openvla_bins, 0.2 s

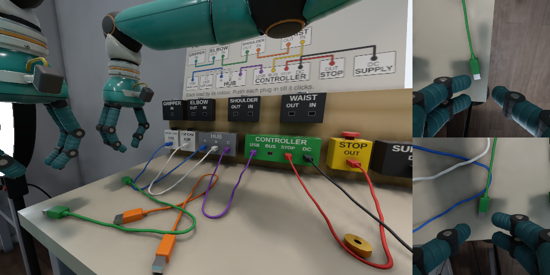R -192 14 335, -9 97 21, -44 15 -88, 22, tips 0 -20 145, 12 19 147, -12 19 147. L -253 36 205, -9 97 23, -41 17 -90, 21, tips 0 20 145, 12 -19 146, -12 -18 147. Base. Head 0 9. Camera 171, 0 -99 -16

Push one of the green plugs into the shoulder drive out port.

125 136 131 126 133 130 45 128 128 128 128 128 128 128 128 128 128 128 128 128 128 128 44 128 128 128 128 128 128 128 128 128 128 128 128 128 128
